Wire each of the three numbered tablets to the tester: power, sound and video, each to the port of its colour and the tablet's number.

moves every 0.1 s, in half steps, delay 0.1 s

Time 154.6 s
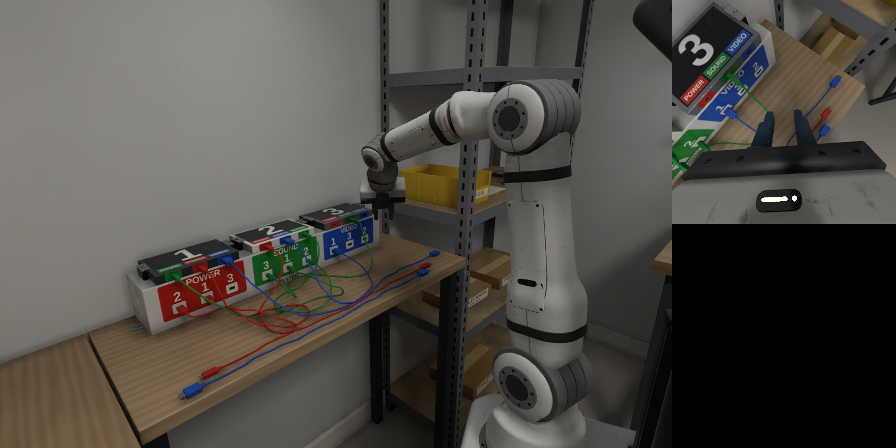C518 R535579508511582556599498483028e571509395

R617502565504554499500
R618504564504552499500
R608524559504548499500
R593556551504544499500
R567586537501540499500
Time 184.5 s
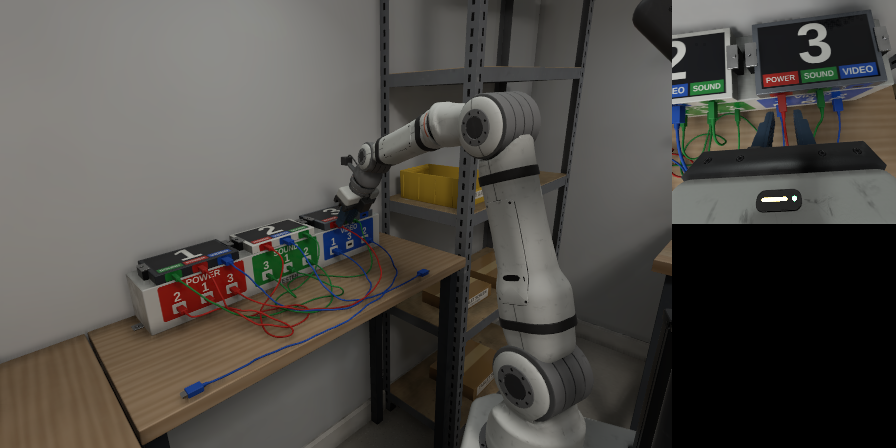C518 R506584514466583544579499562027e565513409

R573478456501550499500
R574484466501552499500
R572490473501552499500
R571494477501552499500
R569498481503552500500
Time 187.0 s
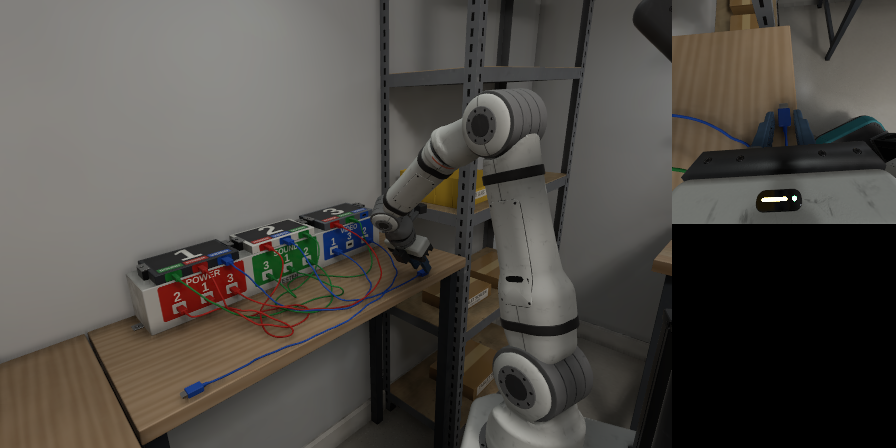C518 R556614496545580539566500425027e566512406

R499514499
R500508500
hold
hold
R500502500500500500473
hold
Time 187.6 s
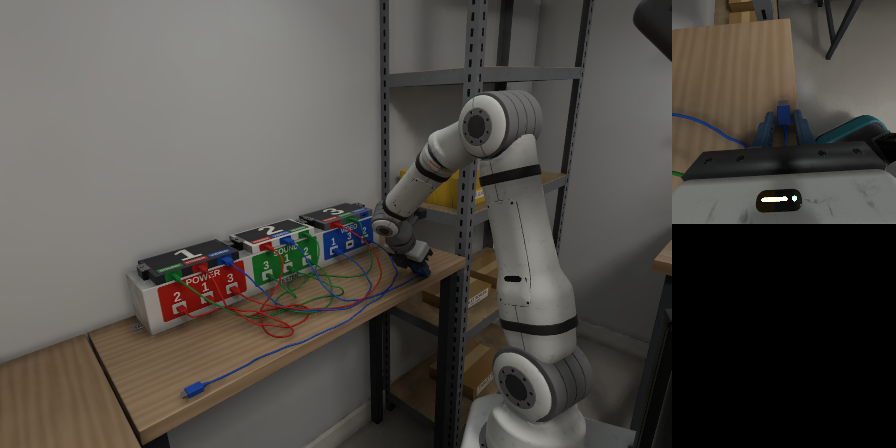C518 R556616496545580540566500425027e565513408

hold
hold
hold
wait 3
R498470504
R492438509499498499500
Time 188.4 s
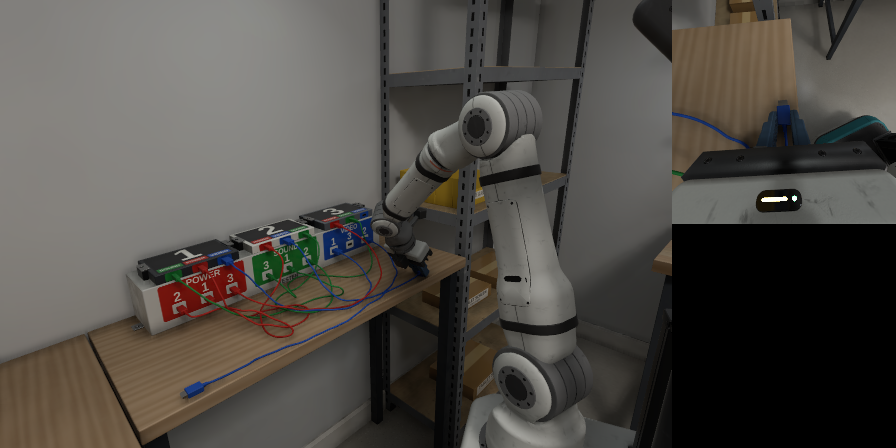C518 R556616496545580540566500425018e565513407

R488412513500482500500
R486404518500464500500
R485408519501452501500
R482422519501448501500
R476432521500446500500
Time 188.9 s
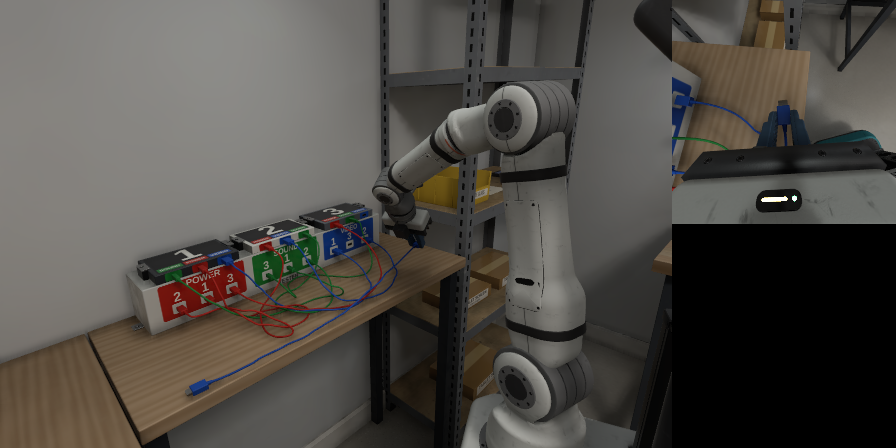C518 R553595499534580549582500443018e572509396

R470442527500446500500
R463456533500446500500
R455468537501446499500
R449486539500446500500
R449504539500446500500
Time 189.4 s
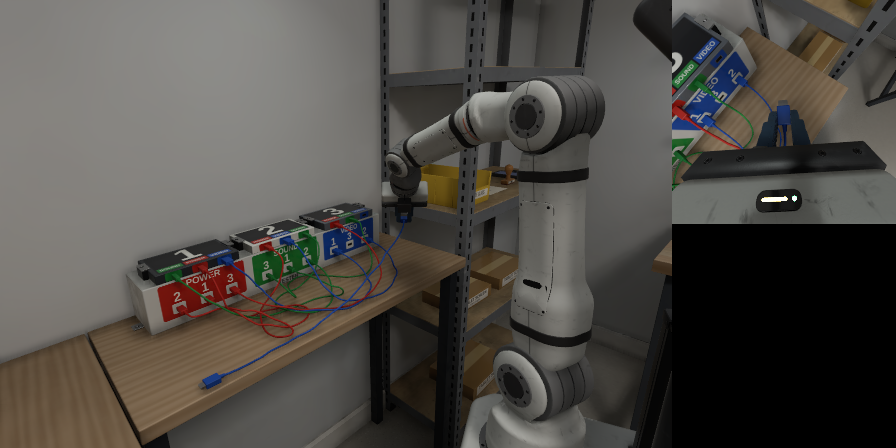C518 R544580507506580560599500490018e575508390

R451520541501446501500
R452530540501446501500
R455542537500446500500
R460554536500446500500
R459568539501448501500
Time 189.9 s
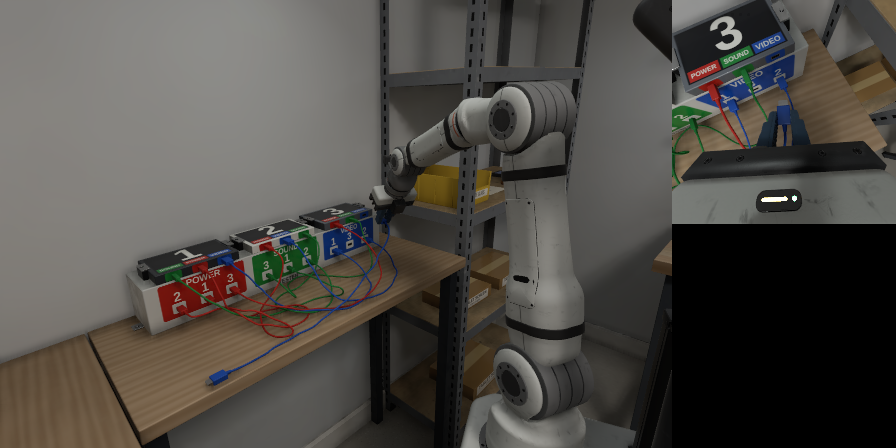C518 R531586518477580555592500539018e572510402

R461580537501454501500
R467572532501472501500
R475556523
R474532504
R471514488
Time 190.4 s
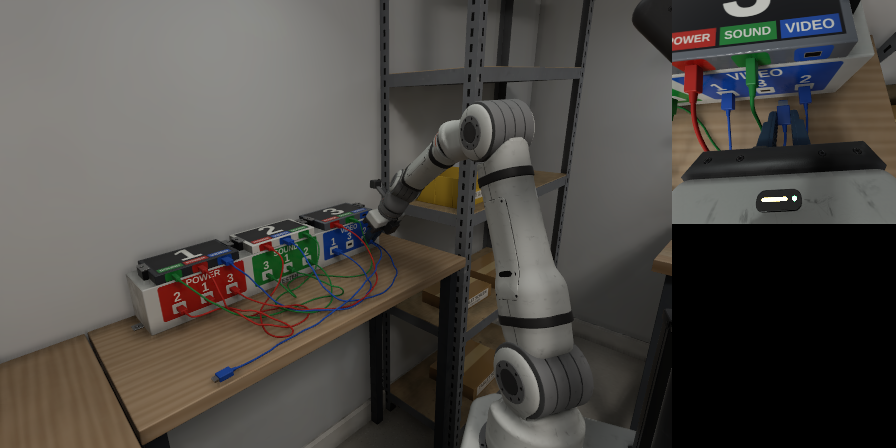C518 R521605527460580545575500566018e568517420

R474502480
R478500482
R487500488
hold
hold
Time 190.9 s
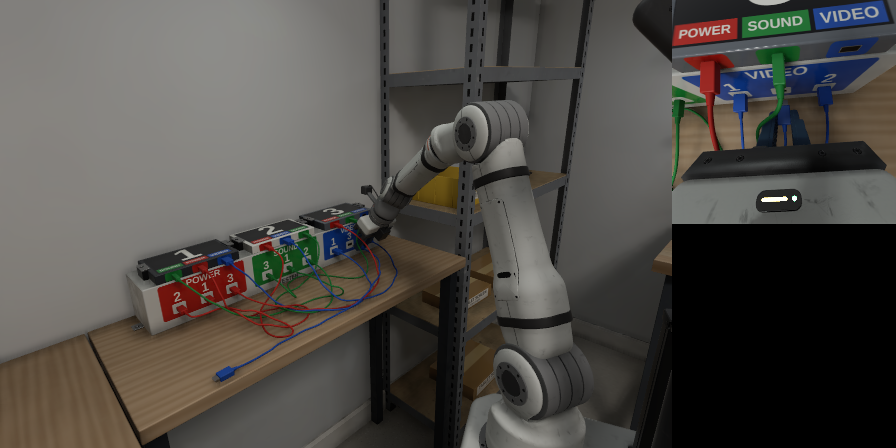C518 R515607524460579546576500566018e566516419

hold
R499500501501500499500
R495500507
R492500509500500497500
R492500509502500496500
R494500508
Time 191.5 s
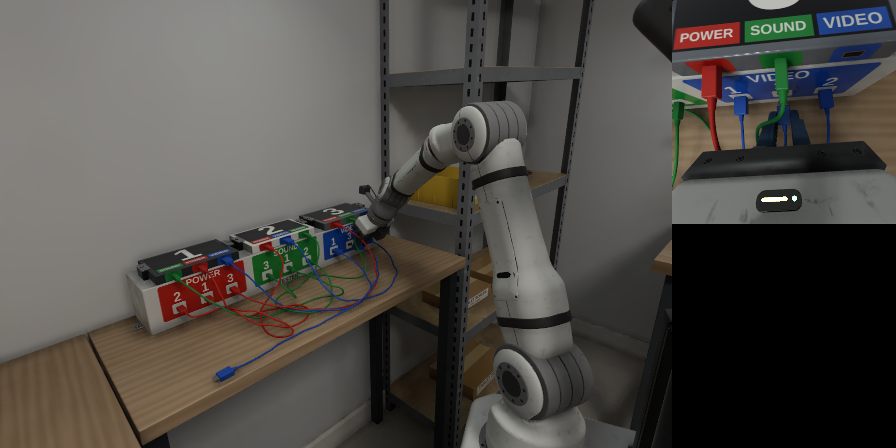C518 R514606525461580546575499566018e565517420

R494500508
R494500508
R494500505
R494500505
R494500508
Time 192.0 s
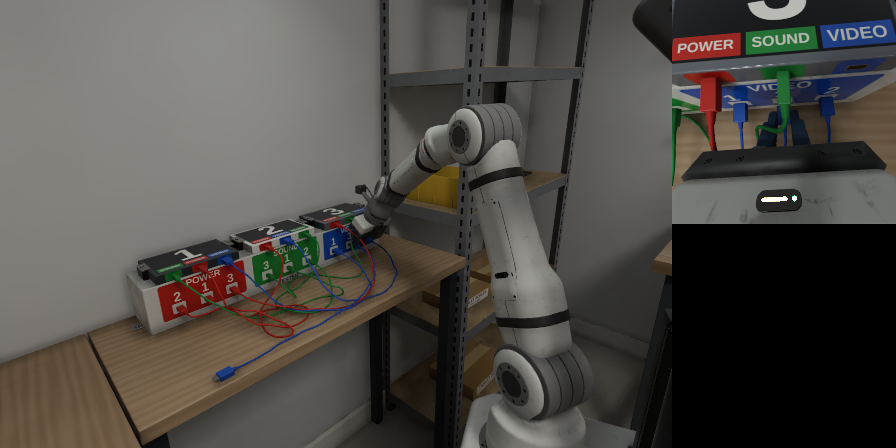C518 R513607527462580547575498566018e564518422

R491500511
R489502512
R488502513
R488502513501500501500
hold
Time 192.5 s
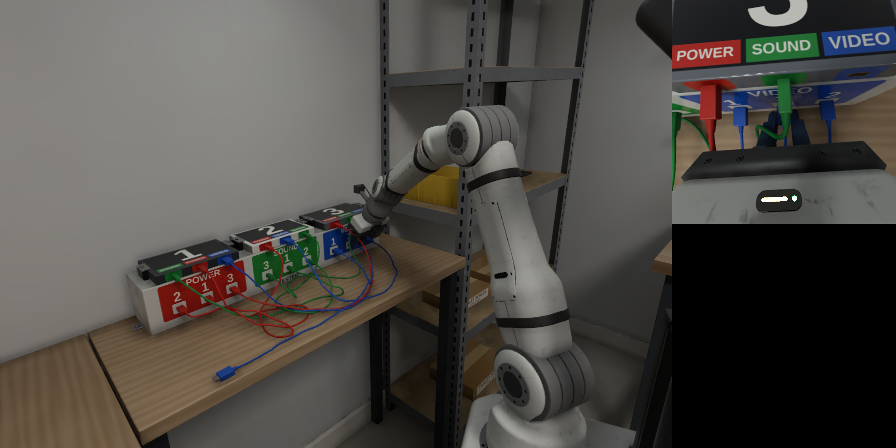C518 R511607528462580546575498566018e563519423

hold
R497500503
R500500500
hold
hold
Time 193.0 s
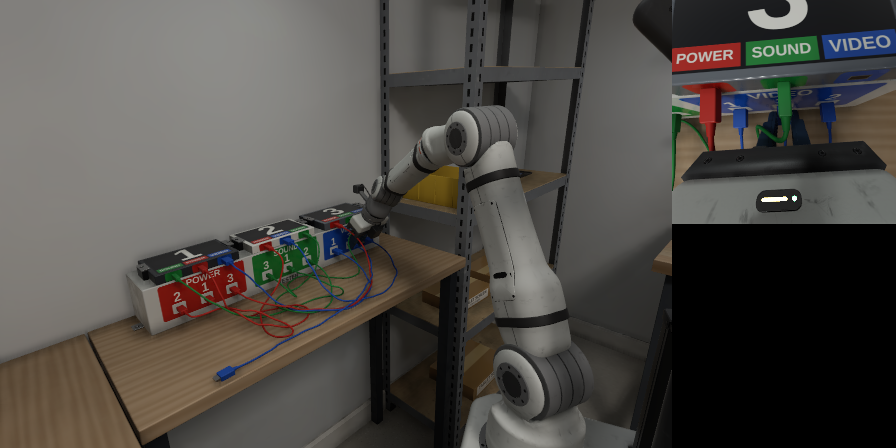C518 R511607528462580546575498566018e563519423

R500498500500500500510
hold
hold
hold
hold
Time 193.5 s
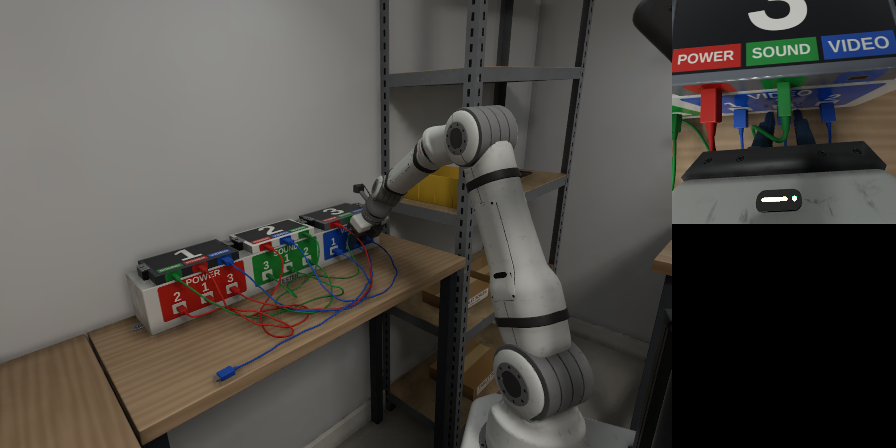C518 R511606528462580546575498566028e563519423

hold
R509488492
R524464479
R542436468
R560414465
R563406460500498500500
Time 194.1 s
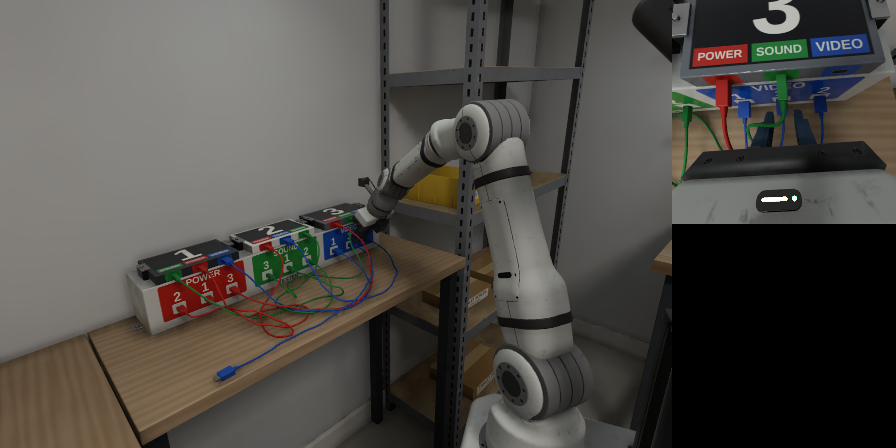C518 R516599524462580546575498566028e567515416

R557404450499492499500
R524422431499484499500
R477452408500476497500
R441480394500470497500
R424494393497466497500
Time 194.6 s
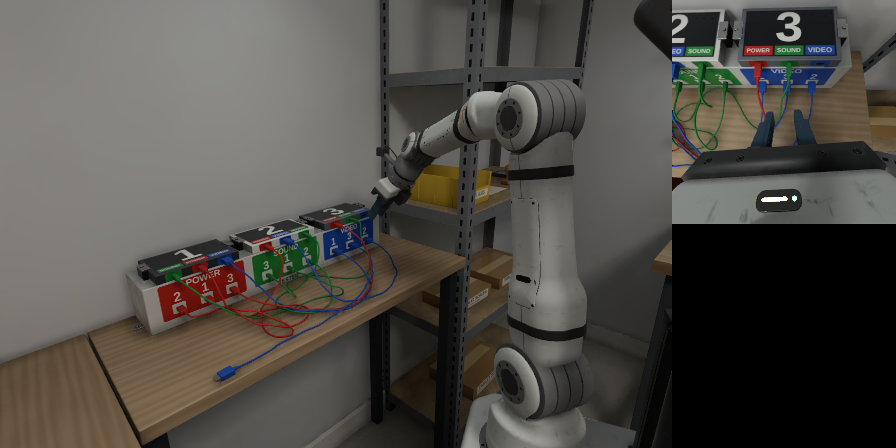C518 R525578507458580542568497574028e575509396

R420500395497464497500
R419502393497462497500
R420504392497458497500
R420502395499456499500
R419502393499456499500
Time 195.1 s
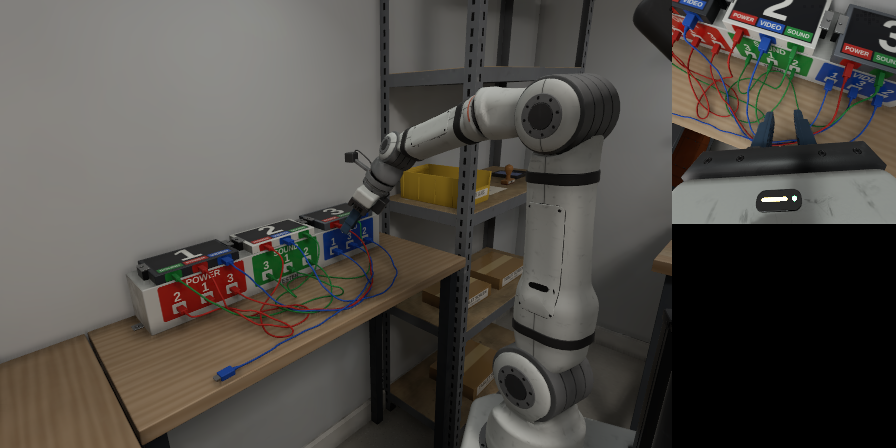C518 R504577478449582525539496592028e577508384

R420502392499456496500
R420504392499454496500
R419502393497454497500
R421502393497454497500
R421502393497454497500
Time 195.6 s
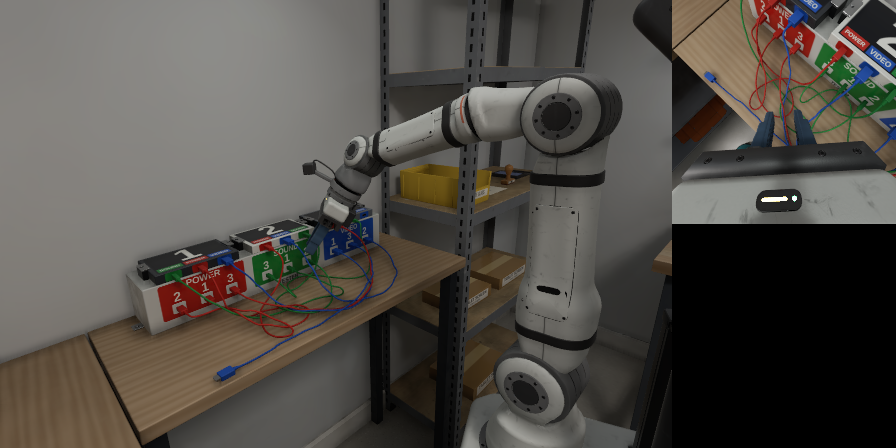C518 R482578449446584503498496600028e577508383

R421502393499456499500
R421504393497458497500
R421504393497458497500
R420508395499460499500
R427526402499464499500
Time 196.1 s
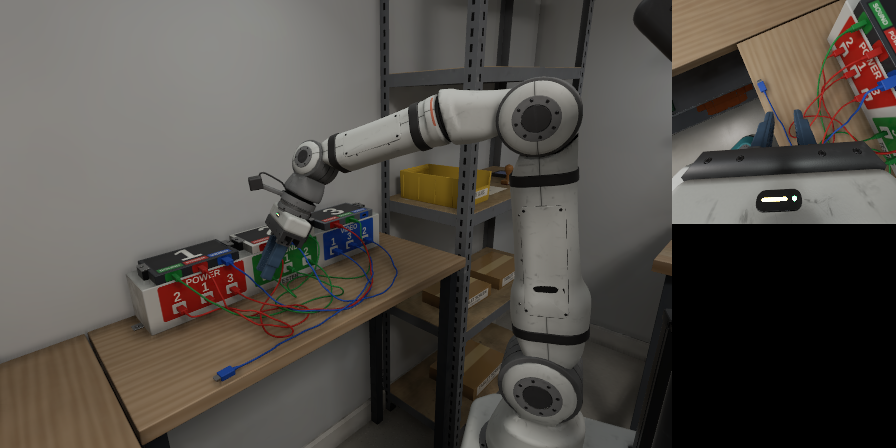C518 R461579420453586481459497591028e568509387

R437556414496466498500
R454588436496470498500
R475612466499474499500
R491608487500482500500
R497588497
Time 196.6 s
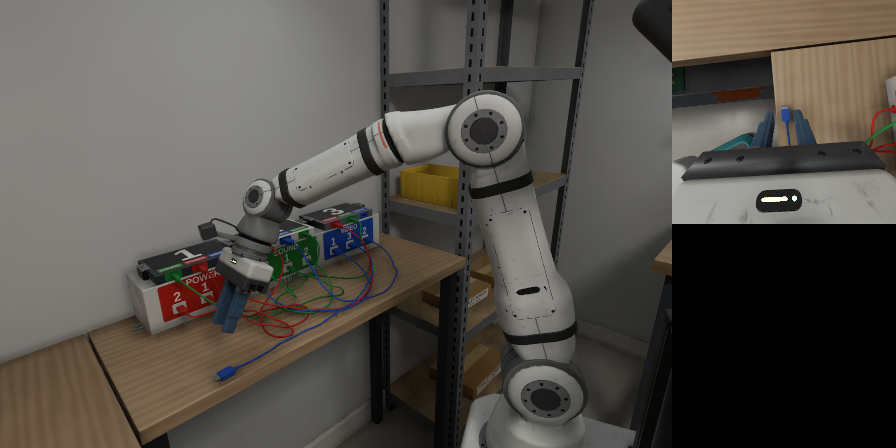C518 R447596401462587467434500575028e551512391

R500554500
R501522501500500500500
hold
hold
hold
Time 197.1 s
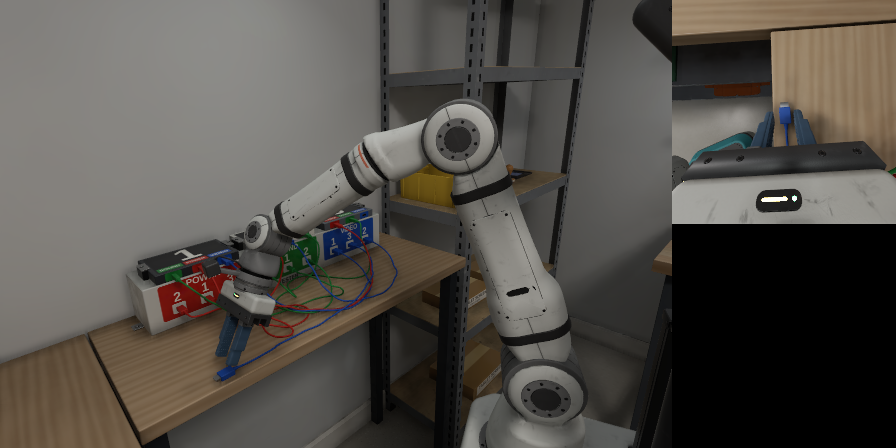C518 R447609401464587466431500573028e545515393

R499510499
R497522500499500501500
R499528501
R501526501
R501520499
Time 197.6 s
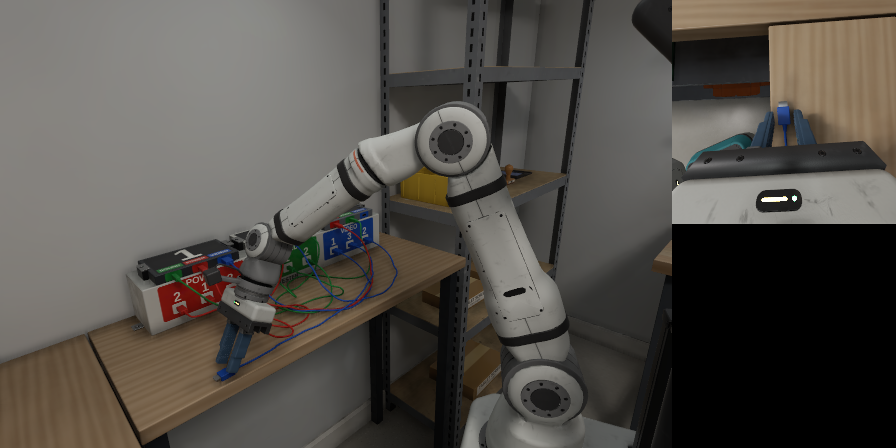C518 R447614401463586465431500573028e543515394

R500514500
R500508500
hold
hold
R500502500500500500472
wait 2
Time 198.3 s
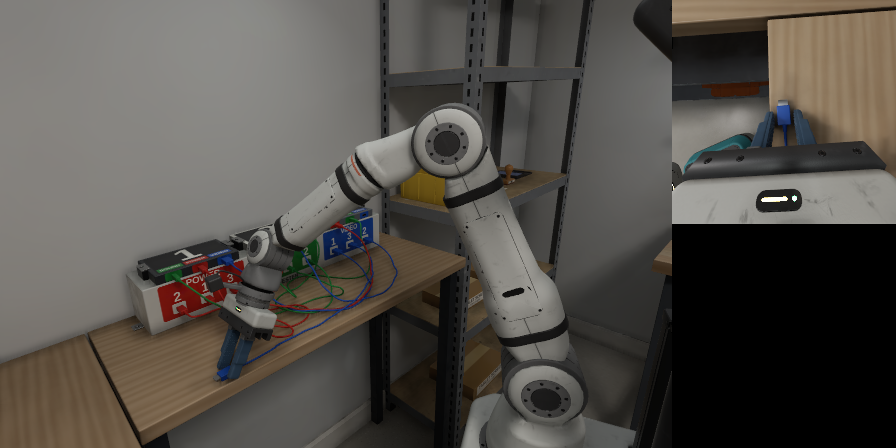C518 R447616401463586465431500573028e542516394

hold
hold
hold
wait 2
R512474508
R523442520
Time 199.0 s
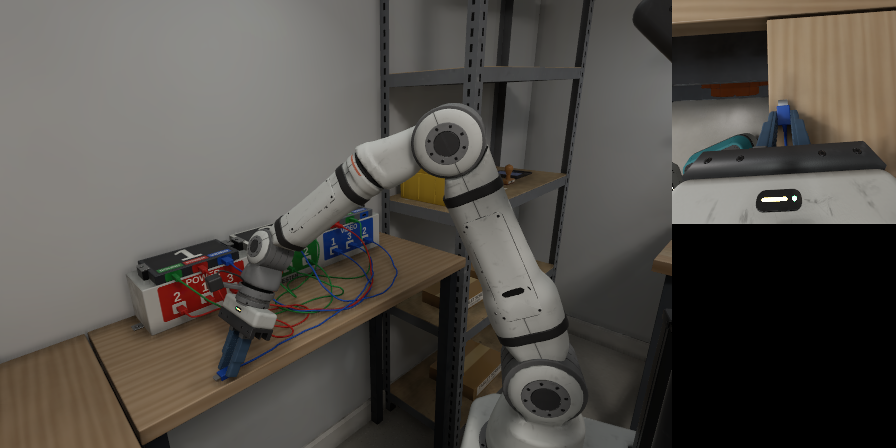C518 R447616401462586465431499573018e542516394

R534412532500506500500
R539398541500514500500
R545394548500522500500
R549402555500526500500
R555420568501530499500
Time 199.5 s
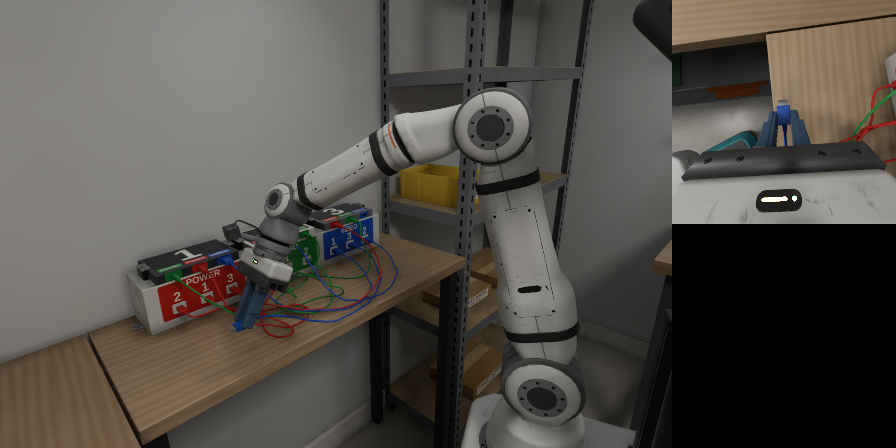C518 R456594410459586469439500579018e558511391

R563440583501534499500
R568466595500536500500
R569486602499536499500
R569498608500540500500
R570502609501542499500
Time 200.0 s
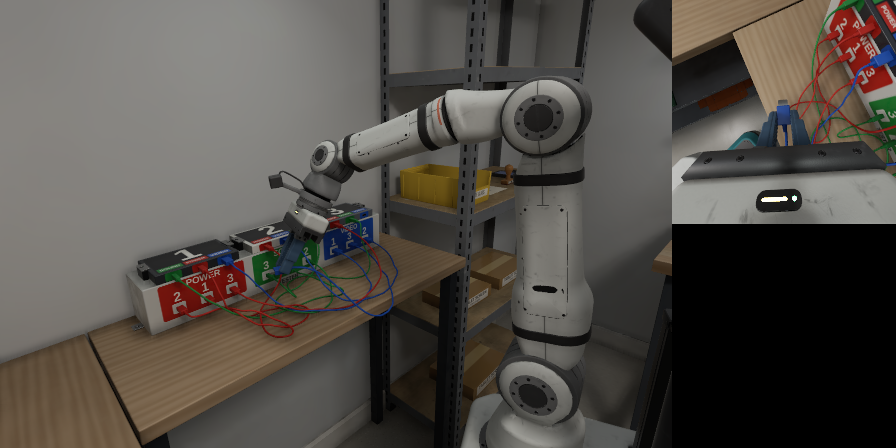C518 R473580433452586483466500594018e572508387

R573502606501542499500
R571502608501542499500
R570502609501544499500
R570502609501544499500
R573502609500544500500
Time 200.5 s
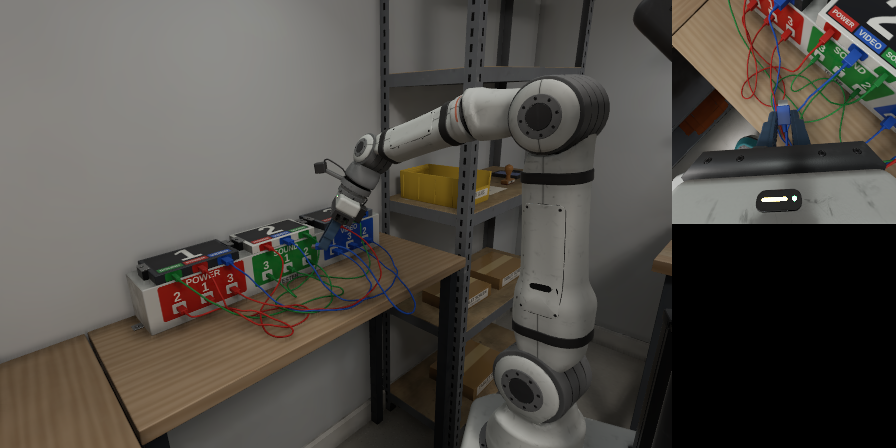C518 R493579462449586503506500600018e575508387

R573502609500542500500
R573504609501542499500
R571504611501542499500
R573502609501540499500
R573504609501538499500
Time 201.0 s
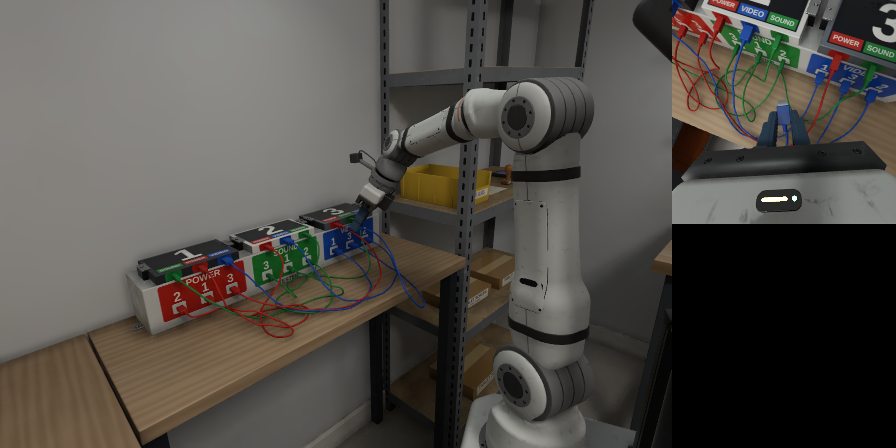C518 R513579491454586522544500590018e574509394

R571504611501534499500
R564508612500532500500
R541520616500530500500
R514532613503526500500
R489538587503518500500
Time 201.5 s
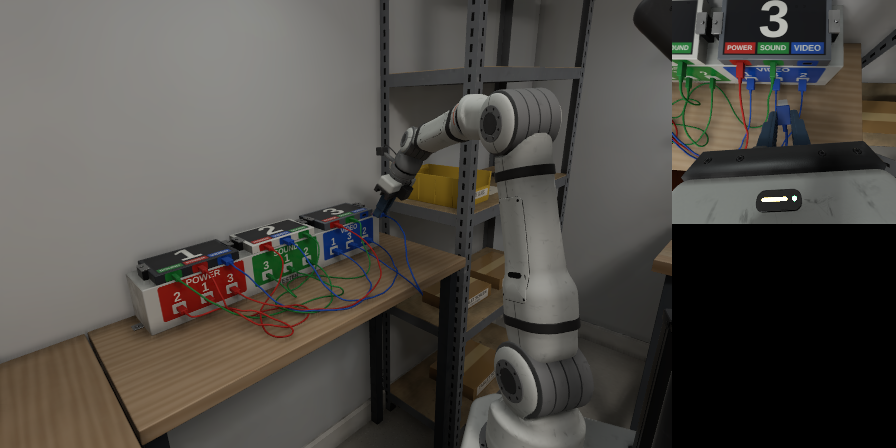C518 R530581521463586535569501572018e572513411

R474532555
R479518527500502500500
R492508509500502500500
hold
R499500499
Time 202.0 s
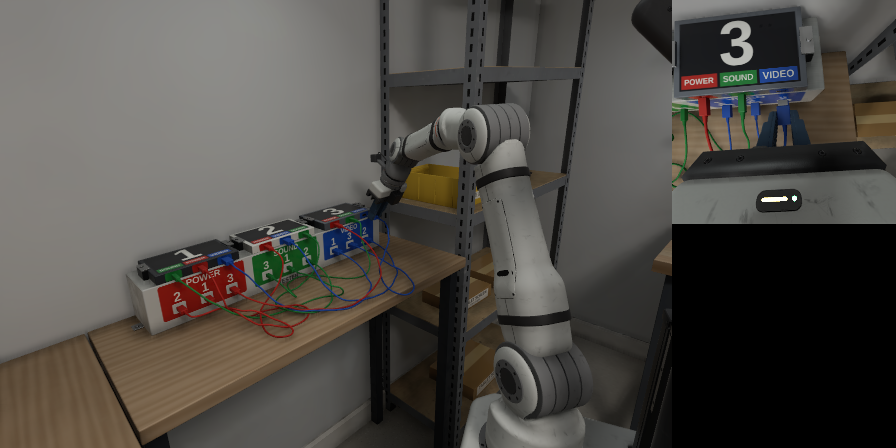C518 R527587534466586539576500566018e569518423

hold
hold
hold
R499500501
R494500505503498500500
R492500509504498502500
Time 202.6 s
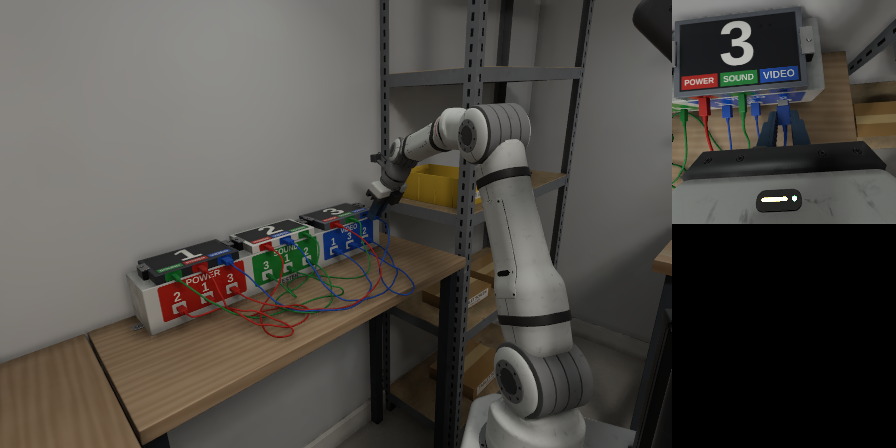C518 R527587534466586539576500566018e568518423

R492500509
R494500508501500501500
R494500508
R494500508
R494500505
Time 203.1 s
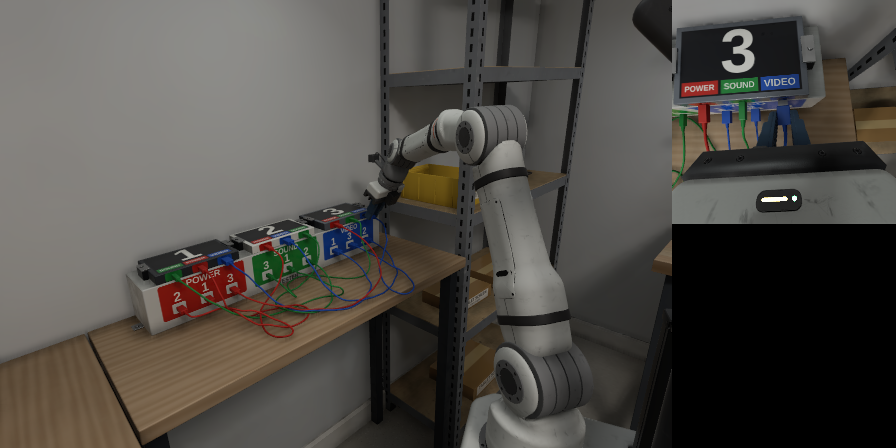C518 R525587537465584541575499566018e568519425

R493500507
R491500511
R489500512
R488502513
R486502515
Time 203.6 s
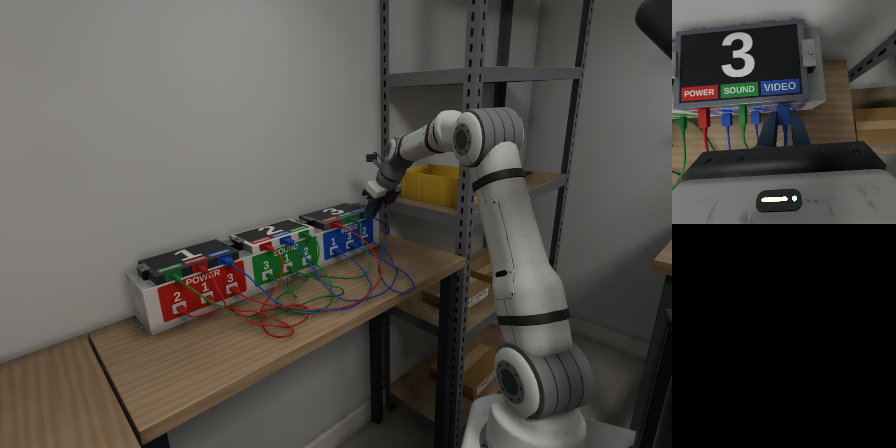C518 R524587538466585540575499566018e567520427

R489502512
hold
hold
R494500505
R499500501
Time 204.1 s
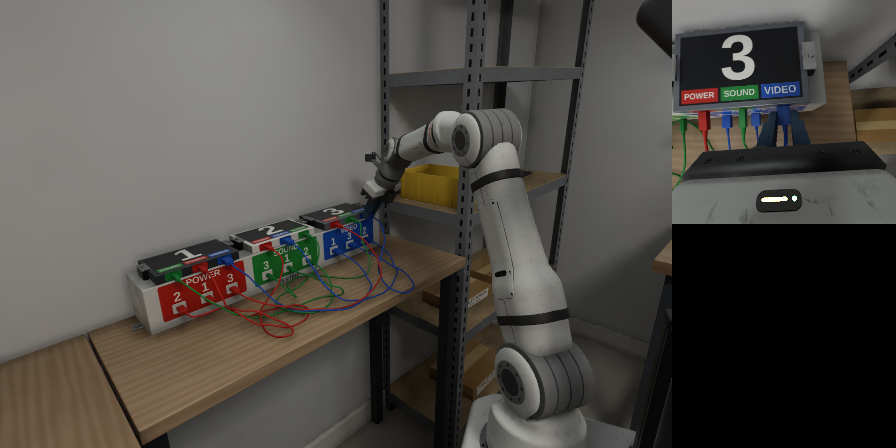C518 R523587539466585540575499566018e567520428

R500498500
hold
hold
R500498500501500501512
hold
hold
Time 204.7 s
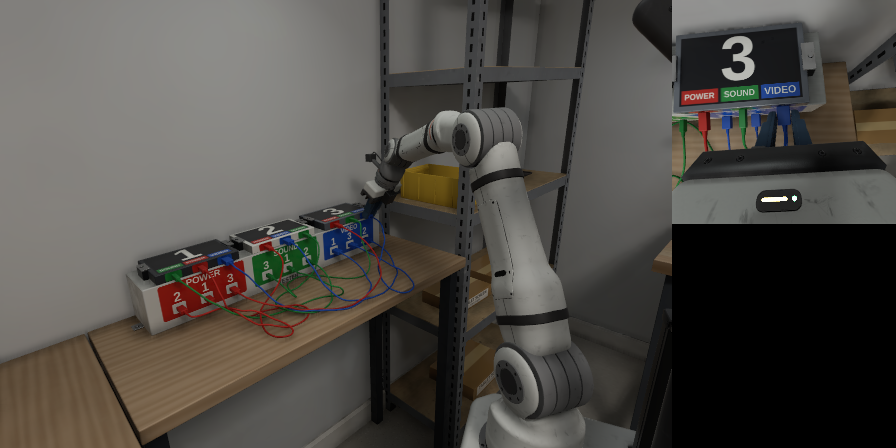C518 R523587539465584541575499566025e567520427

hold
R508494491
R521480476499500499500
R534462460
R539448444499500499500
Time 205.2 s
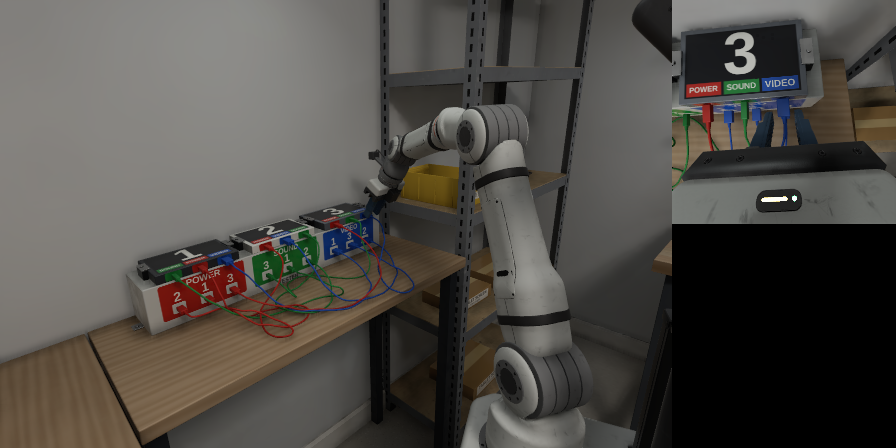C518 R526584535466585540575499566030e568518424

R535442434
R525438429496500498500
R513438427
R502436426497500497500
R494444433
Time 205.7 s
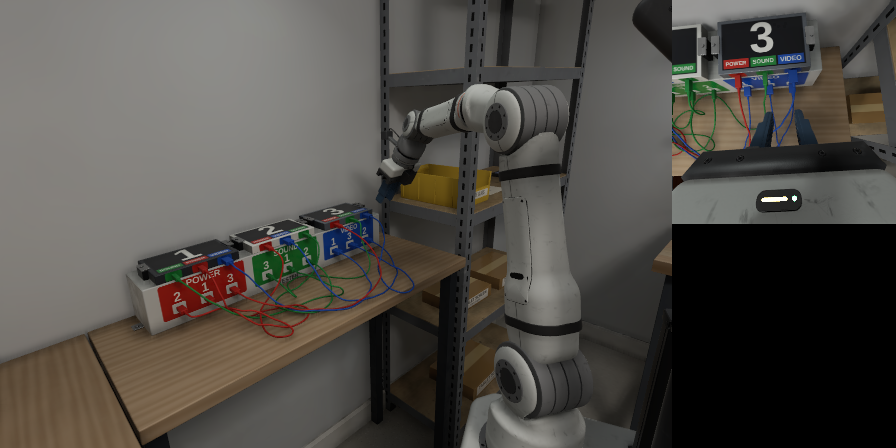C518 R533568517466586539575500566030e573511406

R490456450497500500500
R492474470497500500500
hold
R499498499
hold
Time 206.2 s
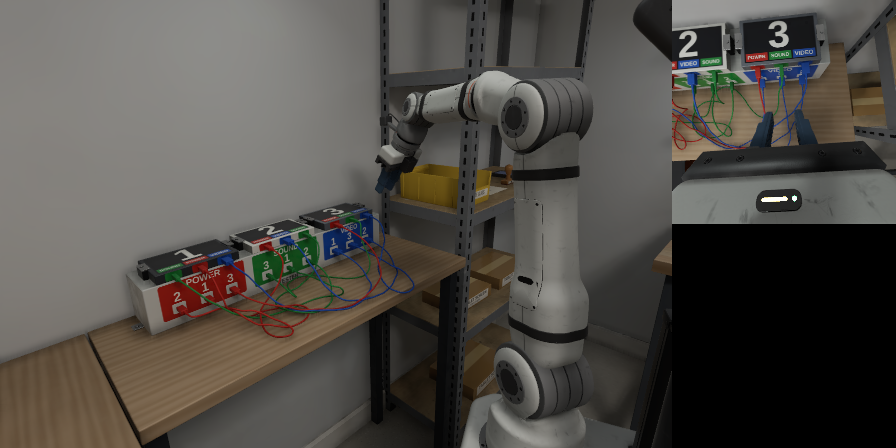C518 R532560507467586538575500566030e575509395

hold
hold
hold
hold
hold
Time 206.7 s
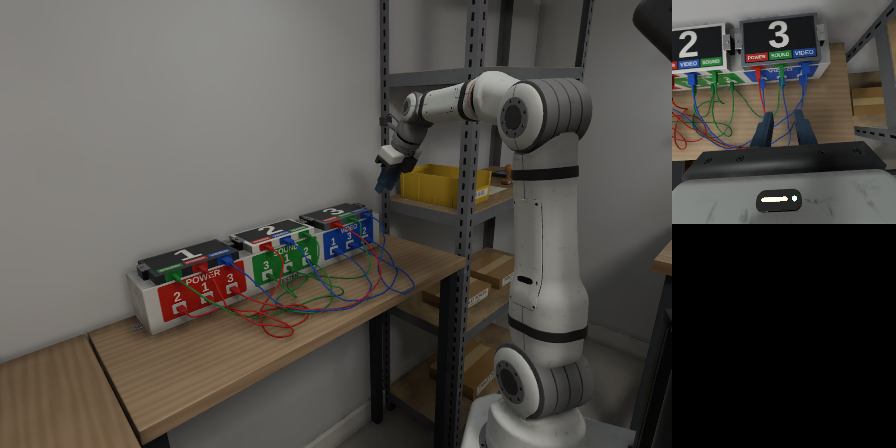C518 R531560507467587538575500566030e575509395

hold
hold
hold
hold
hold
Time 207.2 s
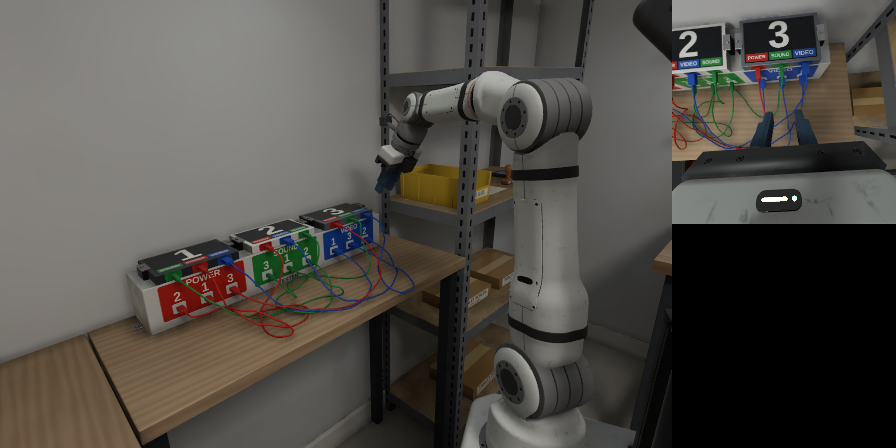C518 R531560507467587538575500566030e575509395

done
